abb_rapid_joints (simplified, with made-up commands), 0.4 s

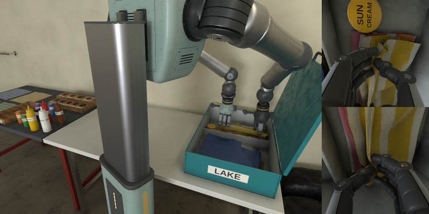R joints 70 21 -111 56 -47 -8 104, 643 -196 70, 20 1 -98, 89 41 19, 0, tips 0 -8 144, 23 1 146, 0 9 148, -23 -2 144. L joints 72 -9 -121 47 -56 -3 -8, 576 -21 73, 12 4 -99, 93 34 13, 0, tips 0 5 143, 23 -4 144, 0 -11 148, -23 -5 145. Torso joints 920. Base. Camera -410 -524 648, 62 67 -41, 73 -68 -1
T_ROB_R: MoveAbsJ [70.3,20.8,-110.9,56.5,-47.2,-7.7,104.0], v10, fine, tool0;
T_ROB_R: g_MoveTo 0.0;
T_ROB_R: Set_thumb [0.0,-8.2,144.5];
T_ROB_R: Set_index [23.0,1.4,145.9];
T_ROB_R: Set_middle [0.0,9.1,147.6];
T_ROB_R: Set_ring [-23.0,-1.8,143.8];
T_ROB_L: MoveAbsJ [71.8,-8.6,-121.2,47.0,-55.5,-2.6,-7.8], v10, fine, tool0;
T_ROB_L: g_MoveTo 0.0;
T_ROB_L: Set_thumb [0.0,5.2,142.9];
T_ROB_L: Set_index [23.0,-3.8,144.3];
T_ROB_L: Set_middle [0.0,-11.2,147.5];
T_ROB_L: Set_ring [-23.0,-4.9,145.3];
Set_torso [920.1];
Set_base [0.0,0.0,0.0];

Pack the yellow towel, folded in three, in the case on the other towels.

T_ROB_R: MoveAbsJ [70.1,22.0,-110.6,58.3,-46.1,-9.1,104.6], v20, fine, tool0;
T_ROB_R: Set_thumb [0.0,2.7,139.5];
T_ROB_R: Set_index [23.0,-3.0,143.9];
T_ROB_R: Set_middle [0.0,-1.2,143.7];
T_ROB_R: Set_ring [-23.0,-1.8,143.6];
T_ROB_L: MoveAbsJ [71.7,-8.5,-121.5,48.0,-55.6,-4.3,-6.9], v10, fine, tool0;
T_ROB_L: Set_thumb [0.0,-2.9,138.8];
T_ROB_L: Set_index [23.0,-3.6,144.3];
T_ROB_L: Set_middle [0.0,-1.9,143.8];
T_ROB_L: Set_ring [-23.0,-1.9,144.4];
Set_base [-0.2,0.1,0.0];
